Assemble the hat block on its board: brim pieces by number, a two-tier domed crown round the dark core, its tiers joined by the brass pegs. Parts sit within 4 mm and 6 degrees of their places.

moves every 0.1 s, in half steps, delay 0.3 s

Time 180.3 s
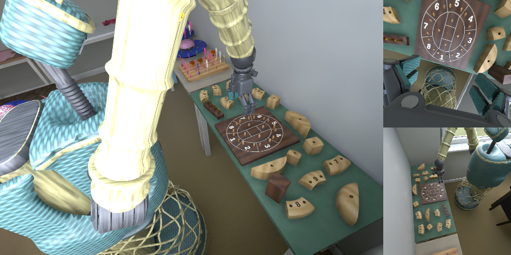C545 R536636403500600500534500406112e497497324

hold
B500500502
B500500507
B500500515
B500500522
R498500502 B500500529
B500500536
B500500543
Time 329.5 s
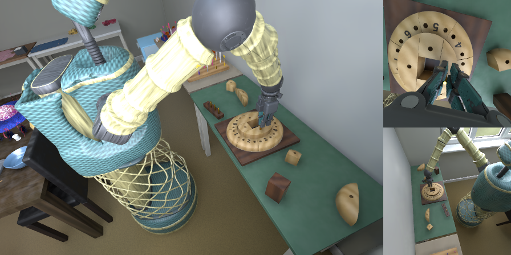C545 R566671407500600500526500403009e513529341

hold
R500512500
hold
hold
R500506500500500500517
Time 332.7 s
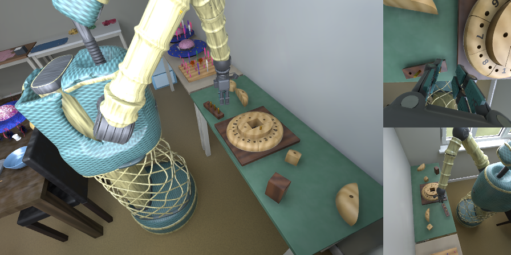C545 R522668458500600499502499400034e498512390

R500506502e504504504
R500502500e502502500
hold
hold
hold
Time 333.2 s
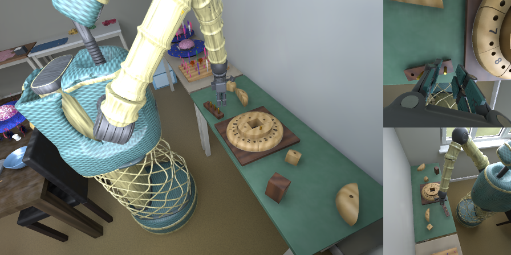C545 R520672460500600500501500400034e498515398

R498512500
R498526500500502500500
R498542500
R498548502
R498540502
R498526500
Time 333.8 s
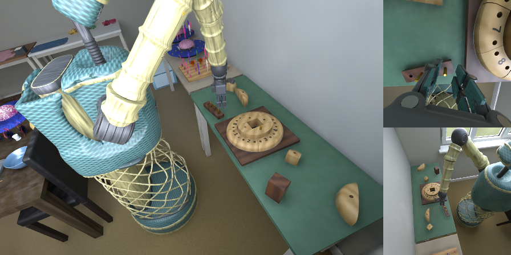C545 R520676460500600500500500400034e499516400

R500512498
hold
hold
R498500502500500502466
hold
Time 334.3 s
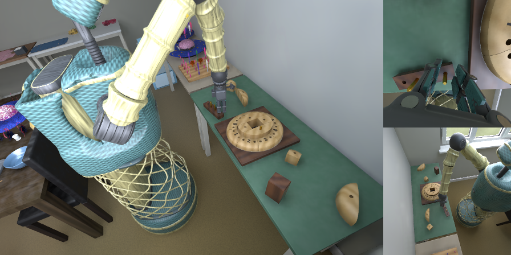C545 R520684460500600500500500400034e501521407

R500500500500500500500
hold
hold
hold
hold
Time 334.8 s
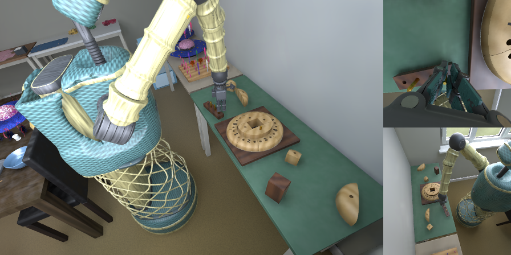C545 R520684460500600500500500400009e502521406

hold
R500484500
R500464500
R502436498
R508414493e481458431
R526412478e489464413
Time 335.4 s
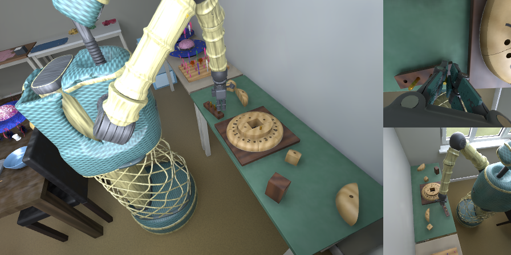C545 R520683461500600500500500400009e501520406

R549424458e499476404
R568444445e511492405
R579464436e518504414
R583482432e523514426
R583492432e523518434
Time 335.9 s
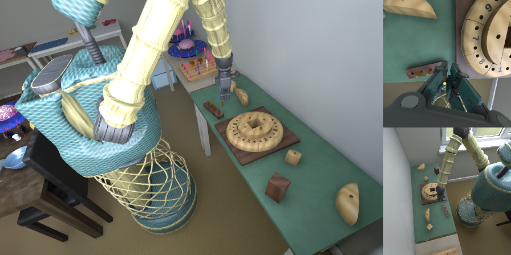C545 R528661454500600501500501400009e497511386

R583504434e526524444
R577514436e527528452
R561520451e524526468
R542520467e519520485
R521516484e512512497
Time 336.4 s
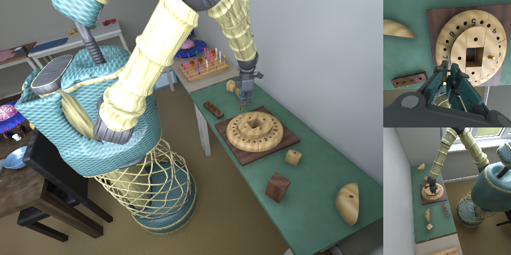C545 R550658436499600501500501400009e504515365

R508512495e506506504
Re502502504
R500502500
hold
hold
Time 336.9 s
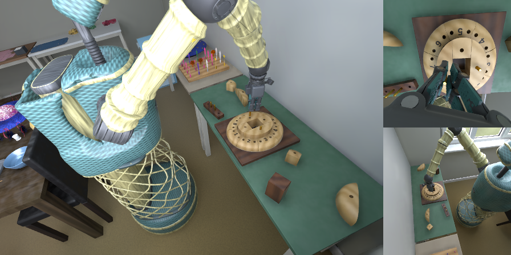C545 R558663429499600500500500400009e509521360

hold
R500508500
R500514498
R500518498
R500518500
R500520500
R500526500
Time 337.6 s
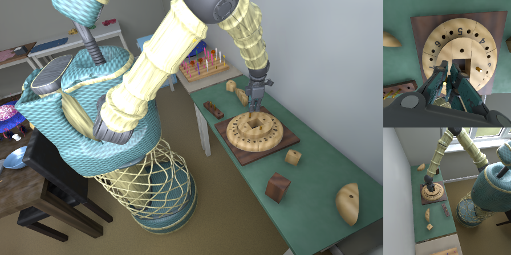C545 R558665429500600500500500400009e510521361

R500534500500500498500e513514513
R500536502
R500534502
R500534500
R500530500
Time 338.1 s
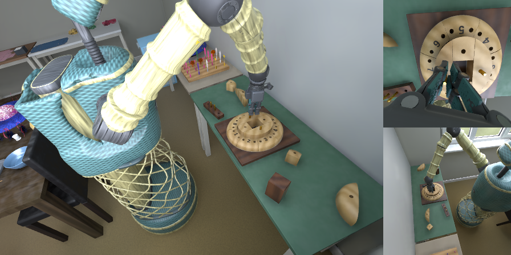C545 R558670429499600500500500400009e512524362

R502526500
hold
hold
R500506500500500498517
R500500500
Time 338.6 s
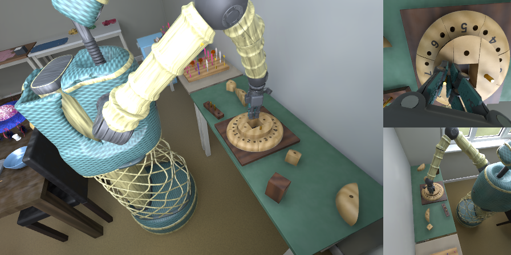C545 R558676429499600500500500400009e515527365

hold
hold
hold
hold
hold
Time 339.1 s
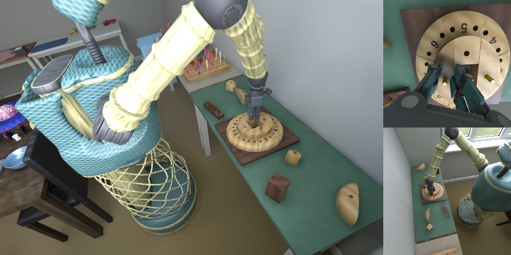C545 R559676429500600500500500400026e515527366

R500484502
R500466502
R496440502e478476472
R489424509500500500508
R466428531
R444446554
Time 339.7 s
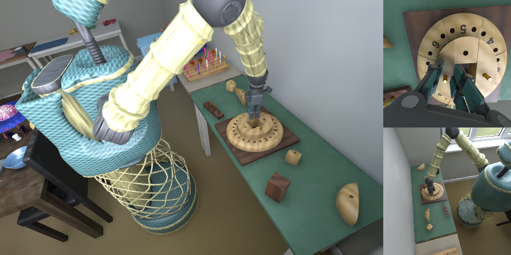C545 R559673429500600500500500400026e513524365

R429470567e469470542
R425488572
R423504572
R423514572
R423524572e487498571
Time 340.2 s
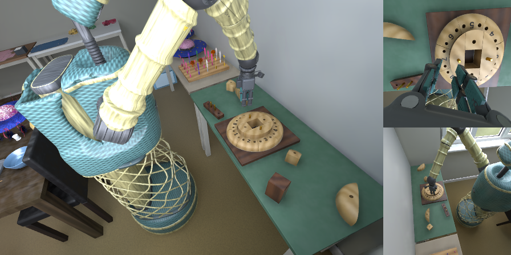C545 R547657439501600500500500400034e503514367

R427530570e491504573
R430538563
R436544559
R451542544
R470536526
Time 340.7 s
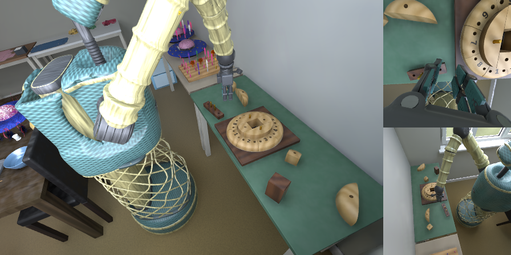C545 R527661459501600500500500400034e497511388

R487524511502500502500
R496514504
R500508502
hold
hold
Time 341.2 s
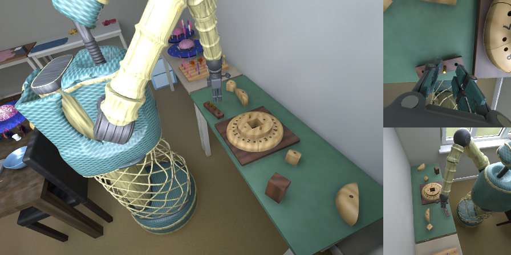C545 R515671469501600499500499400034e495514405

hold
R498512500
R498528502
R498542502
R498548502e514528531
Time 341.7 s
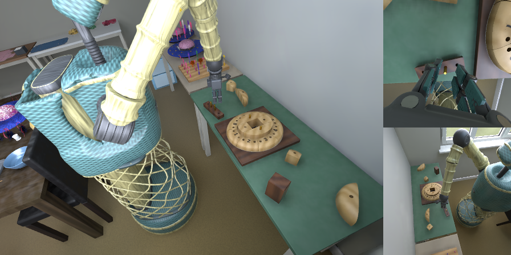C545 R515672469500600500500500400034e496515405

R498540500
R500528500
R500512500
hold
hold
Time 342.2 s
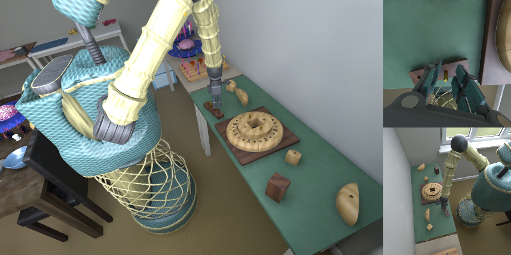C545 R515683469500600500500500400034e499521412

R500500500500500500466
R500500500
hold
hold
hold
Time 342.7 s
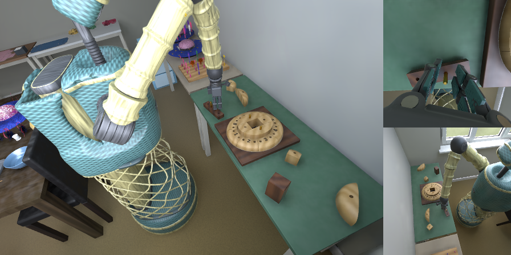C545 R515684469500600500500500400034e499522414

hold
R500486500
R500468500
R502442498
R506422496
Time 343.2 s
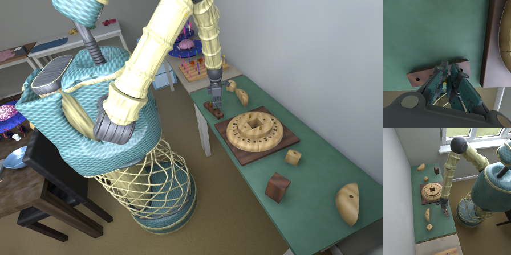C545 R515684469500600500500500400009e499522414

R523416482e494464422
R544424465e505474409
R563438451e511484409
R572452445e516494415
R576464442e518502422
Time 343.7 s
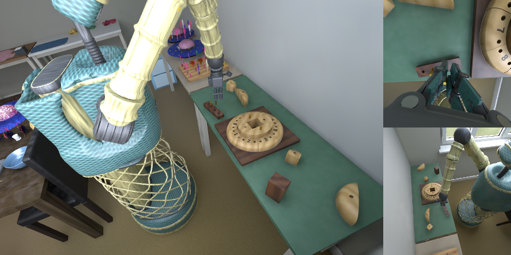C545 R518666467500600500500500400009e495513401

R578472440e519506428
R580478438e519510432
R580484438e519514438
R580488438e520518442
R582494438e520520446
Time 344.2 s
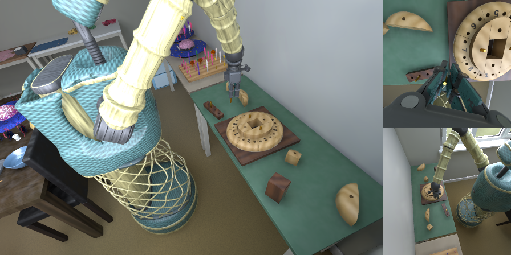C545 R539655451499600501500501400009e500512377

R580502438e523526452
R580508438e525528456
R578518440e527532462
R570528447e528536470
R551536460e525532484
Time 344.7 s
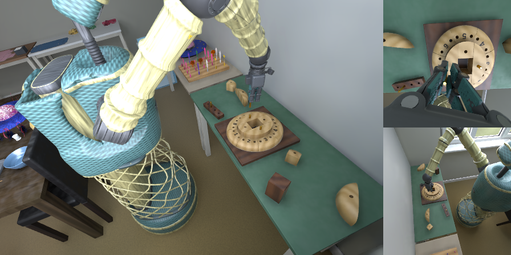C545 R561653433499600501500501400009e506518360

R530536478e520524497
R513526491e512514503
R504514498e506506504
R500506500e502502502
Re502502502
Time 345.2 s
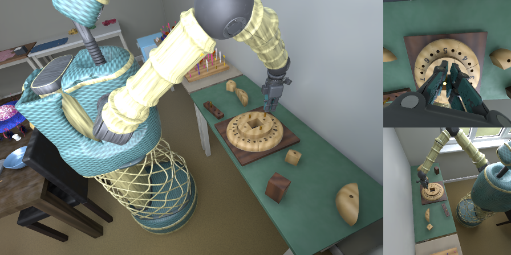C545 R575661422499600501500501400009e514527353

hold
hold
hold
hold
R498508502
R496514504
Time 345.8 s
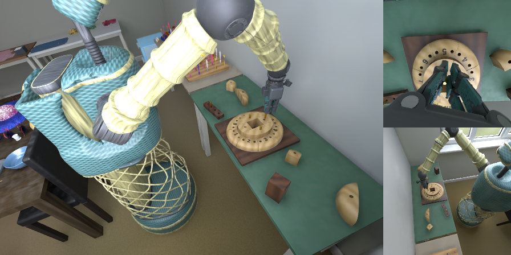C545 R576663422500600500500500400009e515528354

R496518502
R498518500
R500520500
R500524502e510514505
R500532502e513516507
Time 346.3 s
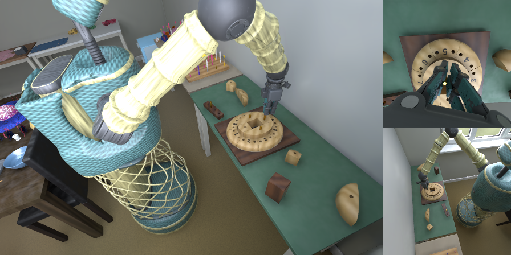C545 R575666422500600500500500400009e516529355

R500538500500500498500e513516509
R500538500
R500534500
R502530502
R502526502
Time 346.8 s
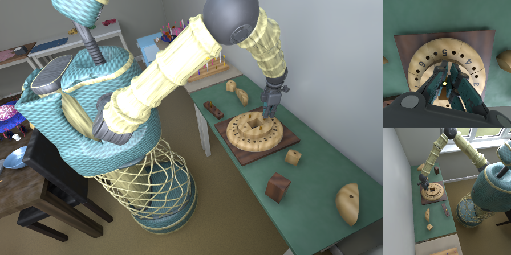C545 R575672422500600500500500400009e518532356

R502518500
hold
hold
R502506500500500498517
R502502500
R500500500
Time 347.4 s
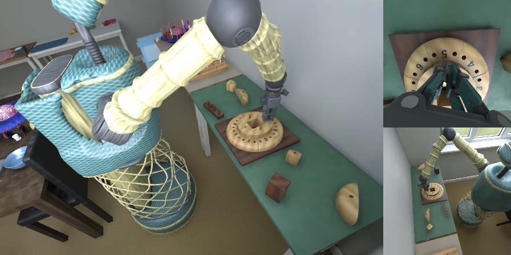C545 R575676422500600500500500400009e520535358

hold
hold
R500500502
hold
hold
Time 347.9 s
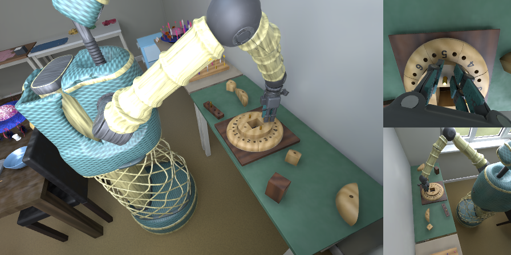C545 R576676422500600500500500400026e520534358

R500486500
R500466500
R498438502e478474478
R490422507500500500508
R464436529
R436462555
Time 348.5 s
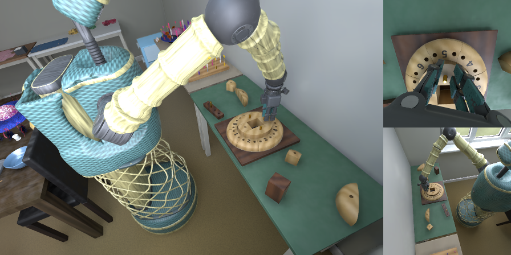C545 R576673422500600500500500400026e518532358

R423482570
R419492572e480472550
R417500568
R419504566
R419506570
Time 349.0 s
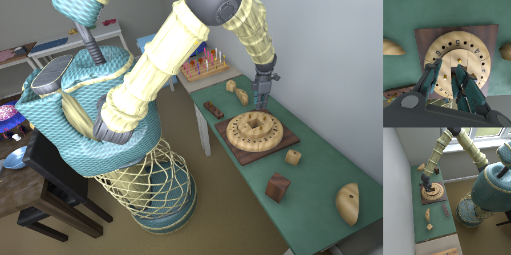C545 R564659433501600500500500400034e510521362

R419508572e480488560
R419510570e480492560
R421512566502500502500e479490566
R419516568e477492572
R419522568e478498576
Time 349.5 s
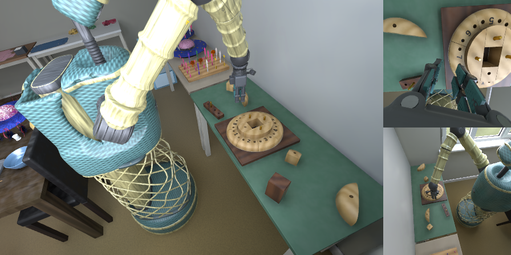C545 R543660450501600499500499400034e503515379

R423528564e478504576
R430530561
R447530546
R464528531
R481522515
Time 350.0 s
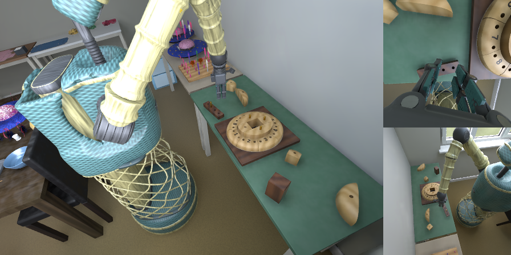C545 R519666470501600500500500400034e496514400

R494514504
R498508500
hold
hold
hold
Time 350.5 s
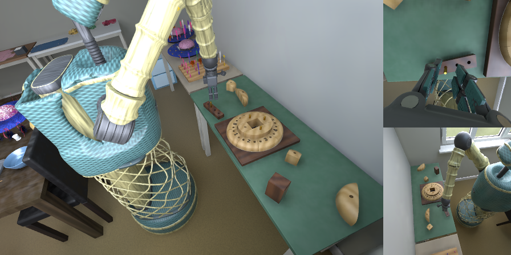C545 R510672478500600500500500400034e493516412

R500512500
R498526500
R496540500
R496548500e514528529
R498540500e514526523
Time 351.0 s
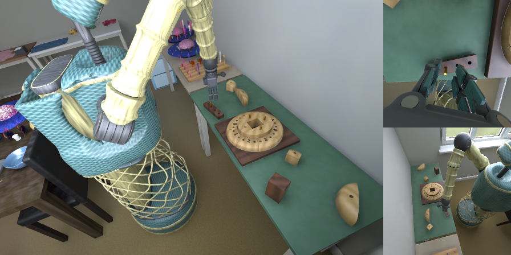C545 R510675478500600500500500400034e493517413

R500526500e507516518
R500512500e501506510
R500504500500500500500e498502504
R500500500
R500498500500500500466
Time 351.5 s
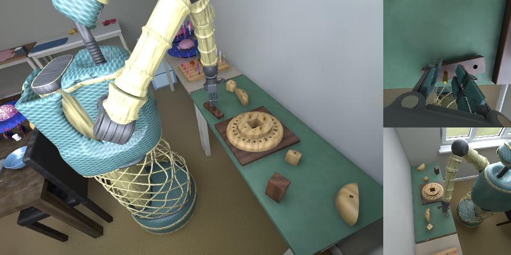C545 R510684478500600500500500400034e496522419

hold
hold
hold
hold
hold
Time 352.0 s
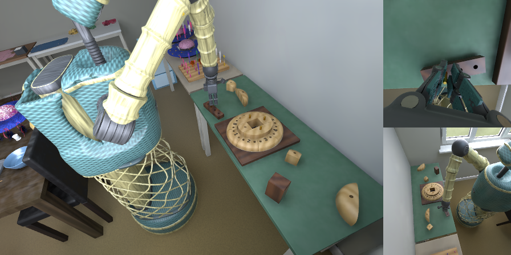C545 R510684478500600500500500400009e496523420

R500486500
R500466500
R500436500
R504414494e487456437
R520418466e498460416
R539438435e507468405
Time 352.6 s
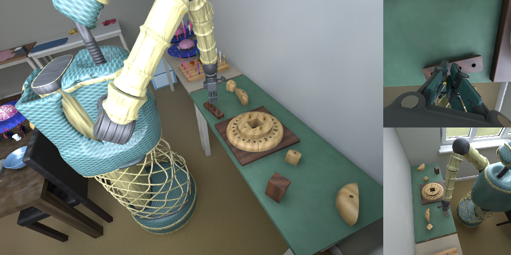C545 R510679478500600500500500400009e495520418

R552458418e513480401
R555470410e513486405
R555476408e511490409
R557480408e512494413
R557486408e510500415
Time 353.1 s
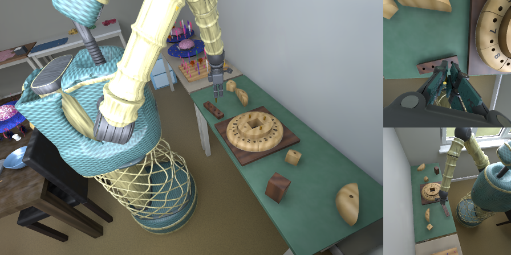C545 R519662463500600501500501400009e494511395

R557490408e508502417
R557494406e508506419
R557498406498500498500e508510421
R557504408e509514427
R554510412e509516435
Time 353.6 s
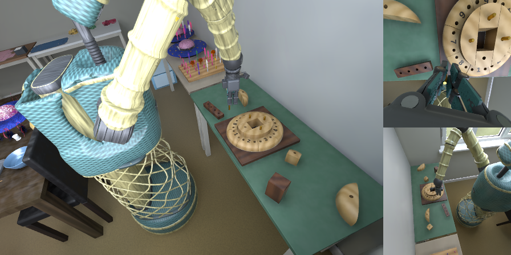C545 R534657438499600501500501400009e498510369

R543518431e511518453
R531522454e512516475
R516520477
R505514492
R500508498
